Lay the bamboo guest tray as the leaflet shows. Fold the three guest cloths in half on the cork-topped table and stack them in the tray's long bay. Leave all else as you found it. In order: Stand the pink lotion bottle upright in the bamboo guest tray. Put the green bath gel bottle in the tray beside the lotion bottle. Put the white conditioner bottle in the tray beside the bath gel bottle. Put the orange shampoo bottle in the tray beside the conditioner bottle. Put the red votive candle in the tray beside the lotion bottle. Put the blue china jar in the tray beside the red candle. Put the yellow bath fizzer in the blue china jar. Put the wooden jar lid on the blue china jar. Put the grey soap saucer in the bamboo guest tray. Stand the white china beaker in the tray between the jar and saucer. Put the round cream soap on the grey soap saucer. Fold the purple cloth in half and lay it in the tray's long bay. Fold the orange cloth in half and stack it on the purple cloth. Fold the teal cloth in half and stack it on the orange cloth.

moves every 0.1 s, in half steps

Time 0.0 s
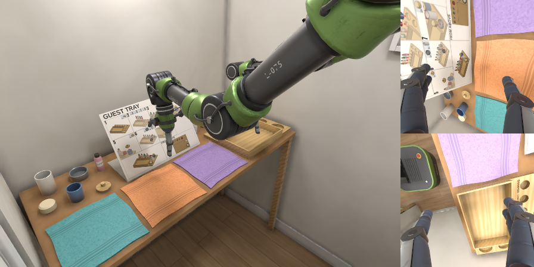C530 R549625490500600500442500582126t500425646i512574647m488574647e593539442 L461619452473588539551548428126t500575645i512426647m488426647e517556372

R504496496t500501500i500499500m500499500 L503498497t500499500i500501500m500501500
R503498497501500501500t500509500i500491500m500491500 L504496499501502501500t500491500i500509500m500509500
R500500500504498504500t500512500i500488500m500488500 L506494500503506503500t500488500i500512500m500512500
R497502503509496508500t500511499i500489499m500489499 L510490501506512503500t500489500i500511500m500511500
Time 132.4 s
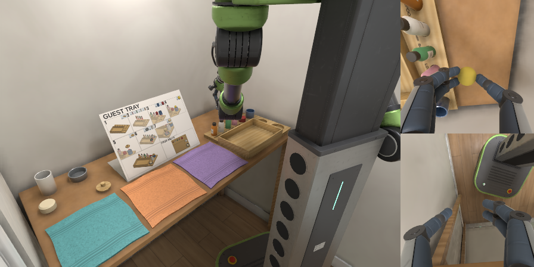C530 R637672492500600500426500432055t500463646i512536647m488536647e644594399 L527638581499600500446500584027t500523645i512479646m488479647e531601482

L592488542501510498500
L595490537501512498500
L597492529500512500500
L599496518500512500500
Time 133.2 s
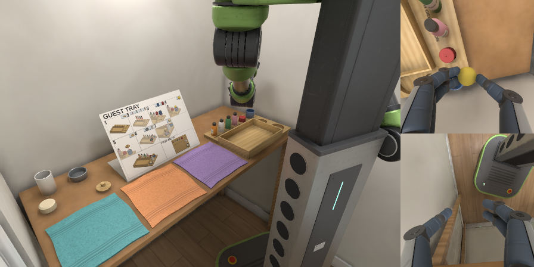C530 R637672492500600500426500432055t500463646i512536647m488536647e644594399 L561637589500600500458500591027t500523645i512479646m488479647e545591491

L578510487501512498500
L564516488
L551524489500506500500
L533530492
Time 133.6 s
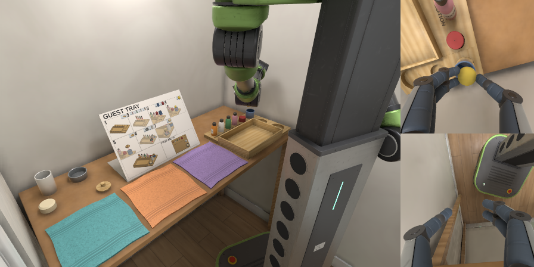C530 R637672492500600500426500432055t500463646i512536647m488536647e644594399 L573640588500600500463500593027t500523645i512479646m488479647e550590490

L518534494
L507530497
L502524497
L499514497
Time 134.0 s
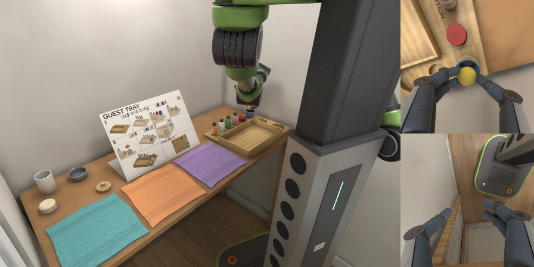C530 R637672492500600500426500432055t500463646i512536647m488536647e644594399 L575645587500600500464500593027t500523645i512479646m488479647e551589490

L499506497
hold
hold
hold
hold
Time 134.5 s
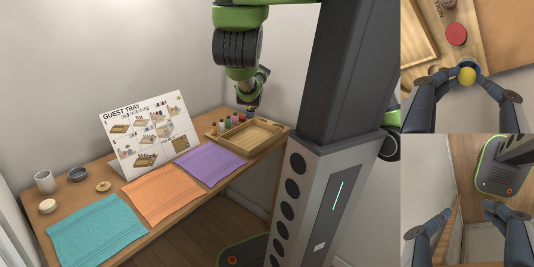C530 R637672492500600500426500433055t500463646i512536647m488536647e644594399 L575647587500600500464500593027t500523645i512479646m488479647e551589490

L500498500
L500500500
L500502500
L498502499
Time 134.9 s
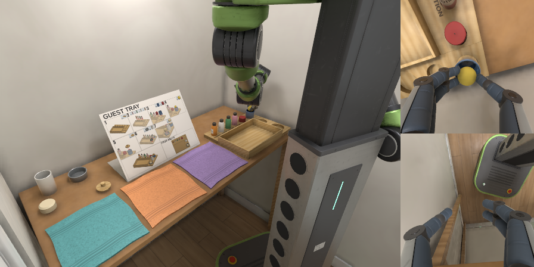C530 R637672492500600500426500433055t500463646i512536647m488536647e644594399 L575647588500600500464500593027t500523645i512479646m488479647e551589490

L498504499
L499506497
L499506497
L499506497
